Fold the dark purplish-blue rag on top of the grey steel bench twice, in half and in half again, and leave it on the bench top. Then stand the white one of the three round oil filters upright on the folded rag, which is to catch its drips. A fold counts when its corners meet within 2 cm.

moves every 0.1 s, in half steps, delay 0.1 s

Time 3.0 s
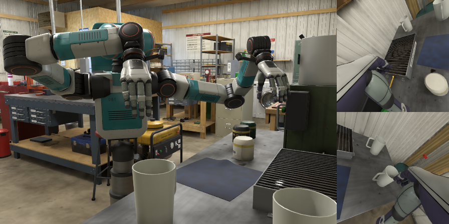C509 R483528422500600500521500402093t515490622i521603619m504605623r487605619l472601598e395491445 L589528487500600500479500598093t515510622i521397619m504395623r487394619l472398598e578535570

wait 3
Re500496500 Le497498503
hold
Re498492501 Le496492507
Re498492501 Le496492509
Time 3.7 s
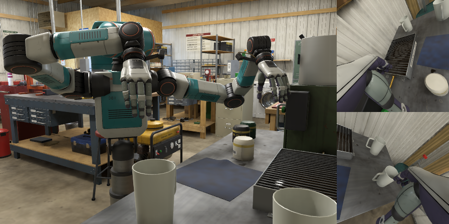C509 R483528422500600500521500402093t515490622i521603619m504605623r487605619l472601598e395490445 L589528487500600500479500598093t515510622i521397619m504395623r487394619l472398598e577534571

Re498488501 Le496490509
R498502501e498488501 L500502502e493490511
Re498486501 Le493488513
Re498484500 Le493486513
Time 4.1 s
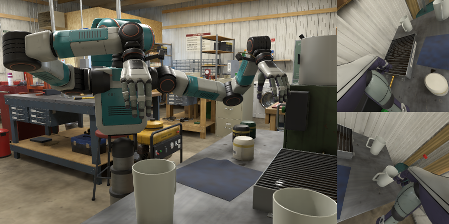C509 R483528422500600500521500402093t515490622i521603619m504605623r487605619l472601598e394487445 L589528487500600500479500598093t515510622i521397619m504395623r487394619l472398598e576531573

Re500484500 Le491484512
Re500482500 Le491482512
Re500480502 Le491480514
Re500480502 Le491480514
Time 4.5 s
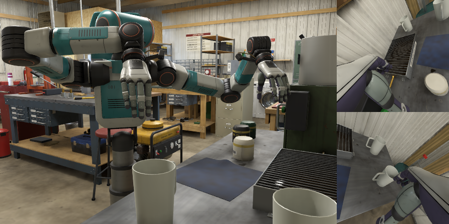C509 R483528422500600500521500402093t515490622i521603619m504605623r487605619l472601598e394483446 L589528487500600500479500598093t515510622i521397619m504395623r487394619l472398598e574527576

R500500500e500480500 Le491478514
Re500480500 Le491478514
Re500480500 Le489480512
Re500480500 Le489478512
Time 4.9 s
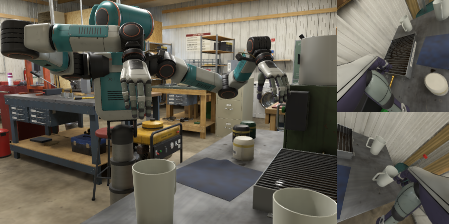C509 R483528422500600500521500402093t515490622i521603619m504605623r487605619l472601598e394478446 L589528487500600500479500598093t515510622i521397619m504395623r487394619l472398598e572523579

Re502478500 Le489474514
Re502478500 Le489474514
Re502478500 Le489474512
Re502480500 Le489474512
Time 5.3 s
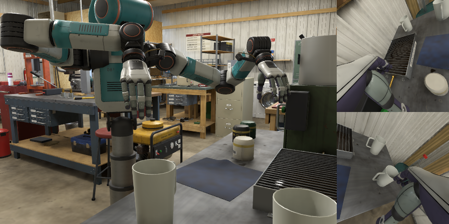C509 R483528422500600500521500402093t515490622i521603619m504605623r487605619l472601598e394474446 L589528487500600500479500598093t515510622i521397619m504395623r487394619l472398598e569517582

Re502480500 Le489474512
Re502480500 Le489474510
Re502480500 Le489474510
Re502480500 L498498500e489472510
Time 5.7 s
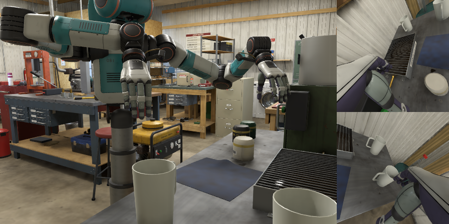C509 R483528422500600500521500402093t515490622i521603619m504605623r487605619l472601598e395469446 L589528487500600500479500598093t515510622i521397619m504395623r487394619l472398598e567511584

Re504480501 Le490470508
Re504480501 Le490470508
R500498502e504480501 Le490472508
Re504480501 Le490472508
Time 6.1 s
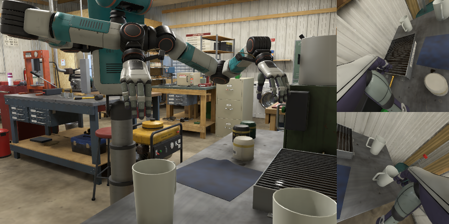C509 R483528422500600500521500402093t515490622i521603619m504605623r487605619l472601598e395465446 L589528487500600500479500598093t515510622i521397619m504395623r487394619l472398598e565504586

Re504480501 Le490472506
Re504484501 Le492474506
Re504488501 Le493478504
Re502488500 L500498500e493482503
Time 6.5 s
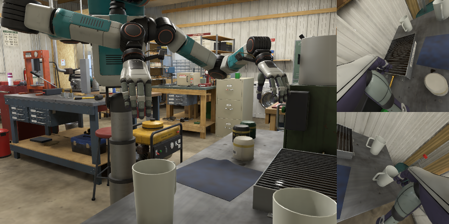C509 R483528422500600500521500402093t515490622i521603619m504605623r487605619l472601598e396461447 L589528487500600500479500598093t515510622i521397619m504395623r487394619l472398598e563499587

Re502490500 L500496500e496484501
Re502492500 Le496488501
hold
Re500494500 Le498492501
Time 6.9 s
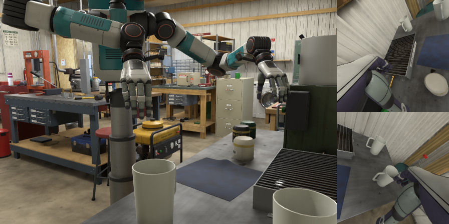C509 R483528422500600500521500402093t515490622i521603619m504605623r487605619l472601598e397459447 L589528487500600500479500598093t515510622i521397619m504395623r487394619l472398598e562496587

R500498502
hold
hold
hold
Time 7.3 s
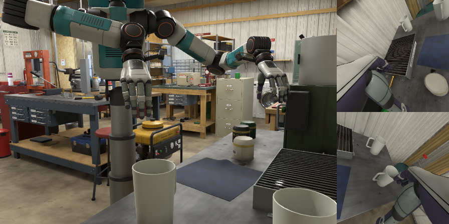C509 R483528422500600500521500402093t515490622i521603619m504605623r487605619l472601598e397459447 L589528487500600500479500598093t515510622i521397619m504395623r487394619l472398598e562495587

R476496497 L482508490500494500500t500499500i500501500m500501500r500501500l500501500
R452498493 L462522479500486500500t500496500i500504501m500504500r500505500l500503502
R431498488 L442536468500480500500t500492500i500507502m500508500r500508500l500505503
R421498488 L429544459500474500500t500490500i500509503m500510500r500510500l500507504
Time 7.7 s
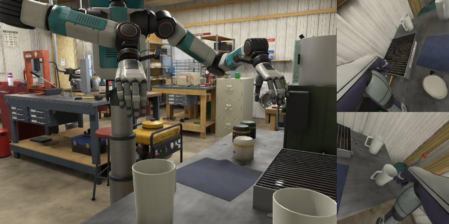C509 R476528421500600500522500402093t515490622i521603619m504605623r487605619l472601598e388458448 L584532484500600500472500596093t515507622i521399620m504397623r488398620l472400599e561498585

R419498487 L424550456500472500500t500489500m500511500r500510500l501507503
R417500487 L423552453500470500500t500495500i500506501m500505500r500504500l500503501
R414500488 L421552453500470500500t500496500i500502501m500504500r500504500l500503501
R416498489 L421550453500472500500t500501500i500499500m500500499l500501501e449572439
